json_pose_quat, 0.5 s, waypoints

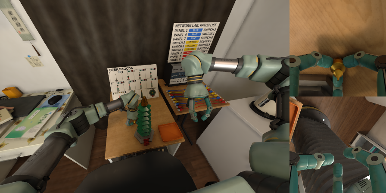R 307 -315 261, -60 1 -80, -80 3 60, 22, tips 0 -16 133, 18 10 147, -18 11 146. L 518 -48 8, 0 0 -100, 100 0 0, 20, tips 0 18 132, 16 -9 132, -16 -9 132. Base. Camera 108 -23 612, 73 -18 -66, -24 -97 0
{"right": {"position": [0.307, -0.315, 0.261], "rotation": [0.220, 0.661, -0.682, -0.223], "gripper": 0.022, "thumb": [0.000, -0.016, 0.133], "index": [0.018, 0.010, 0.147], "middle": [-0.018, 0.011, 0.146]}, "left": {"position": [0.518, -0.048, 0.008], "rotation": [0.003, -0.709, -0.705, 0.000], "gripper": 0.020, "thumb": [0.000, 0.018, 0.132], "index": [0.016, -0.009, 0.132], "middle": [-0.016, -0.009, 0.132]}, "base": [0.000, 0.000, 0.000]}

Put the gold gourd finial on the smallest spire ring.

{"right": {"index": [0.018, 0.009, 0.148], "middle": [-0.018, 0.010, 0.146]}, "left": {"position": [0.505, -0.055, 0.193], "rotation": [0.000, -0.517, -0.856, -0.001], "gripper": 0.005, "thumb": [0.000, 0.015, 0.130], "index": [0.010, -0.006, 0.129], "middle": [-0.009, -0.006, 0.129]}}
